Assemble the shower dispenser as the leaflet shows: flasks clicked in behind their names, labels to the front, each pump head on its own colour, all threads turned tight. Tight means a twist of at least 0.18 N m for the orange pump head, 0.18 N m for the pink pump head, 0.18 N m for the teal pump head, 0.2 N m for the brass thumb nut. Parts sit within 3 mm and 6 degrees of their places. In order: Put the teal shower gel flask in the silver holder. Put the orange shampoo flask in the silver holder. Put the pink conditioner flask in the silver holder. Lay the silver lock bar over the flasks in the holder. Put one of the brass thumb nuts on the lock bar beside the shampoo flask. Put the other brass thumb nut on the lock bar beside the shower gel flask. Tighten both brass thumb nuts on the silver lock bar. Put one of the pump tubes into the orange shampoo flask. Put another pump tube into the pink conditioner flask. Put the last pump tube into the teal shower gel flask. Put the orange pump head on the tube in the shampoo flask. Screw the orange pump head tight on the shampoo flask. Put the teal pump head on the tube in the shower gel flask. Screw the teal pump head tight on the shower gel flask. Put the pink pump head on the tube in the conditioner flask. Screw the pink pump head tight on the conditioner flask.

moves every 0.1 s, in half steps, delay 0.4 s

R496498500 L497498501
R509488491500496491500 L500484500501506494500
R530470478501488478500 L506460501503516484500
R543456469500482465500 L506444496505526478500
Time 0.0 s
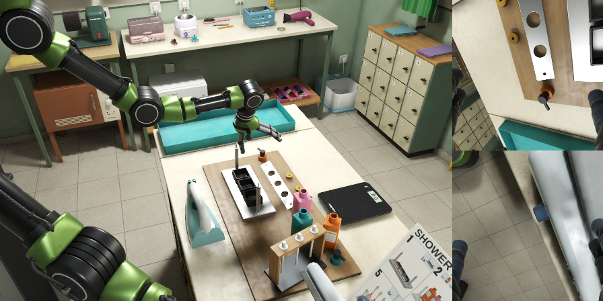C536 R496716327500600500600500497126t500425646i512574647m488574647e436633356 L525704543545588515411545506126t500575645i512426647m488426647e432642509

R541450468498478460500 L501440492508530477500
R528450471497476459500 L490448484509530480500
R514450478494476460500 L480456480508530482500
R500448485491474461500 L470466473508532486500
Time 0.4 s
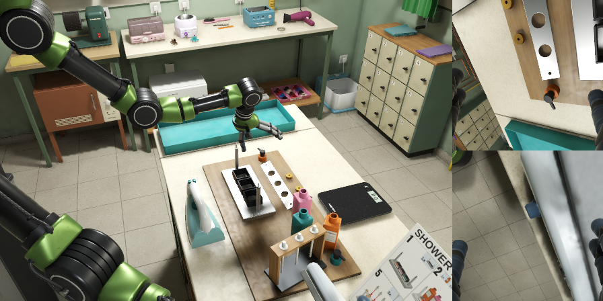C536 R499714325507600500600493501126t500425646i512574647m488574647e434635356 L526700543550585514414549511126t500575645i512426647m488426647e431643509

R486448496489472462500 L463472470508534488500
R475446506488468464500 L457478465509536491500
R467446516488466468500 L451480463510538492500
R462448527486464472500 L446482460511538494500
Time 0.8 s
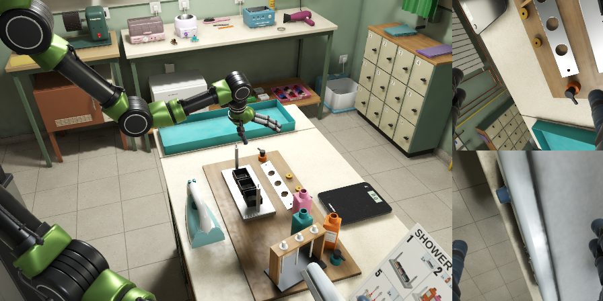C536 R504706320530595501594470515126t500425646i512574647m488574647e426643356 L525692540562578507424558528126t500575645i512426647m488426647e423649507

R460452535487462476500 L444482459513538495500
R458458545487458481500 L444482459512540497500
R457464551487456485500 L443482461514540498500
R458468554487456490500 L445482462513540499500
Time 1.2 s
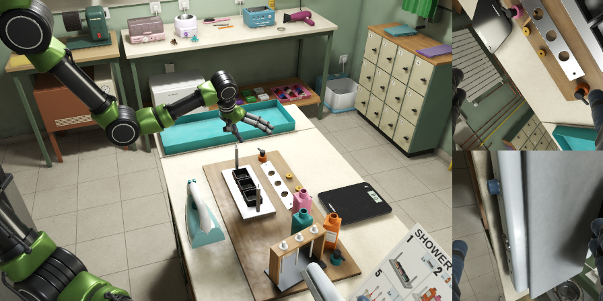C536 R501697321548588502582454534126t500425646i512574647m488574647e412653361 L518688534567575498435560547126t500575645i512426647m488426647e413656504

R459472556485456493500 L444482464515540500500
R459474556486454496500 L446482465514540502500
R460478554486454496500 L446484465516540503500
R462478551486454498500 L448484465516540503500
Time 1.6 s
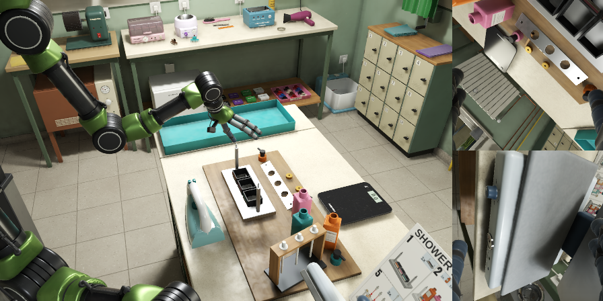C536 R495690329556582508565450556126t500425646i512574647m488574647e400660367 L509685527566574488449556565126t500575645i512426647m488426647e403660500

R463478549485454500500 L449484466518542504500
R463478547484456502500 L451484467518542504500
R465480543484456502500 L452486470517542506500
R466480542484456502500 L453486472519540506500
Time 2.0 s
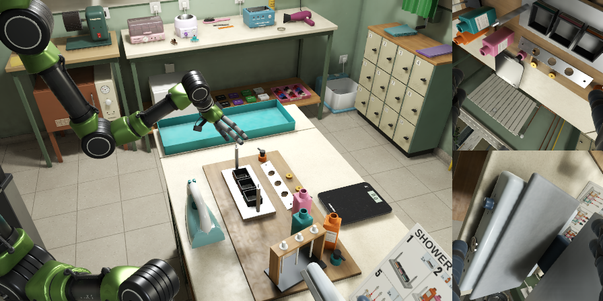C536 R488685339555582516546453575126t500425646i512574647m488574647e392663372 L500682521562576480466549580126t500575645i512426647m488426647e395663498

R467482540483456503500 L457486474518540508500
R468482536482456505500 L459486475518540508500
R469484534482456505500 L461488476518540508500
R471484531482456505500 L462488478520540509500
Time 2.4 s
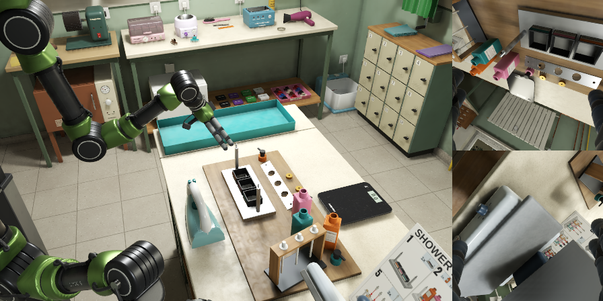C536 R482682347549584522525462589126t500425646i512574647m488574647e386664375 L492680515554580474486539591126t500575645i512426647m488426647e388664495

R472484529481456507500 L463488481520540509500
R473486525481456507500 L464490482522540510500
R474486523479458508500 L466490483522542510500
R476488520479458508500 L470490484522542510500
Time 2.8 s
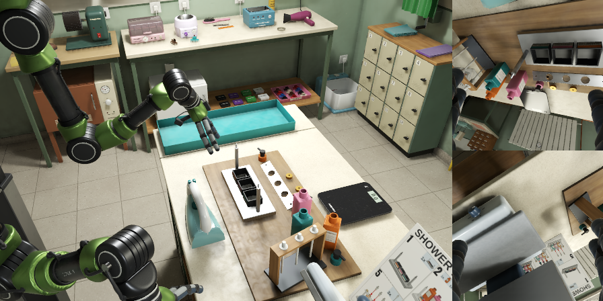C536 R477679353541588525501472596126t500425646i512574647m488574647e381665377 L485678511543586472506528596126t500575645i512426647m488426647e385665494

R478488519480458511500 L471490487521540512500
R479490517480458511500 L472492489521540512500
R480490515480460511500 L474492490523540513500
R482492511479460512500 L477494492523540513500
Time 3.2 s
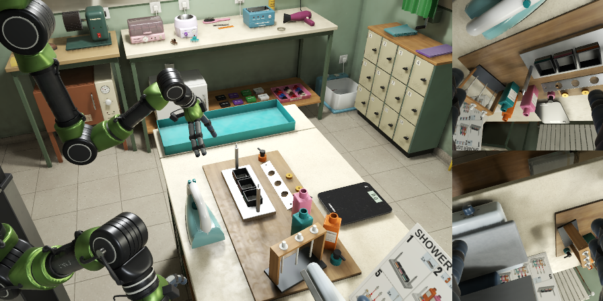C536 R473677357530592524478483596126t500425646i512574647m488574647e379665378 L479676508532591474528517595126t500575645i512426647m488426647e382665493

R482492510479460512500 L479494493522540514500
R486492507478460514500 L482494496522540514500
R487494505478462514500 L484496497524538515500
R489496504478462514500 L487496499524538515500
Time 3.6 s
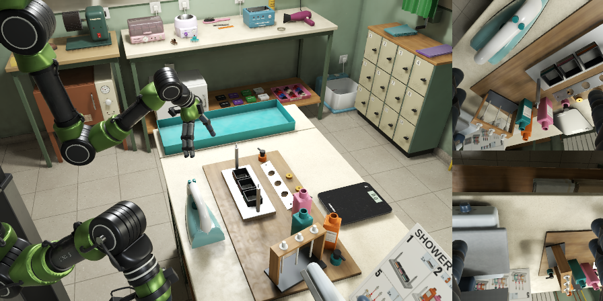C536 R469676360519596518456492589126t500425646i512574647m488574647e378666379 L474675506520596481549508587126t500575645i512426647m488426647e381666493

R490496502480462515500 L489498500523538517500
R491498500483470512500 L491498500518530513500
L493498501510518507500
hold
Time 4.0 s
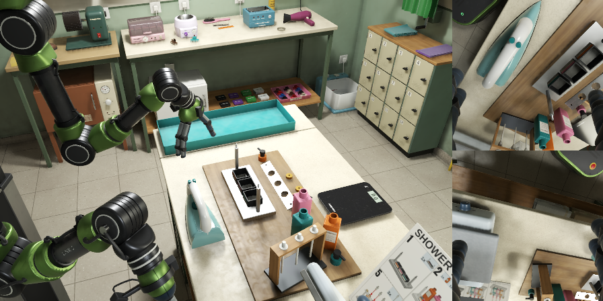C536 R467675361508599508437498577126t500425646i512574647m488574647e379665380 L471675505508599491567501574126t500575645i512426647m488426647e382665492

hold
hold
R498498499500500500500
hold
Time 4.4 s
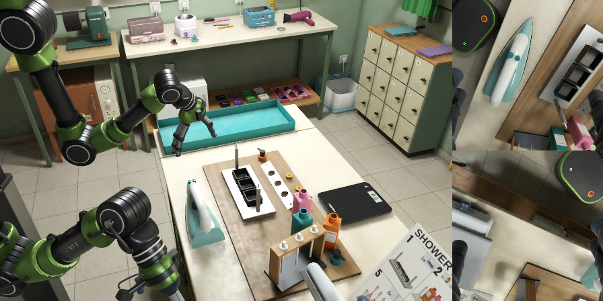C536 R466675361501600500425500567126t500425646i512574647m488574647e380665380 L470675506500600500578500563126t500575645i512426647m488426647e383665492

hold
hold
R497498501 L496498500
hold
hold
